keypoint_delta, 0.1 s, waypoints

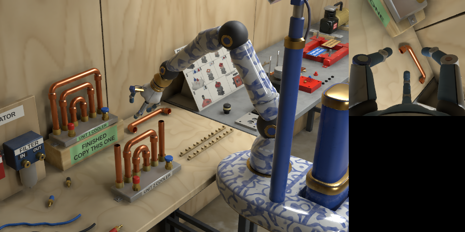R -144 921 1814, -49 81 33, 20 -26 94, 72, tips 0 -44 146, 38 22 147, -38 22 146. Base. Camera 1053, 0 47 88, 100 0 0

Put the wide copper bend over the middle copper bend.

R478518584553522459545540474t500501500i500501500m500500500 B500500500
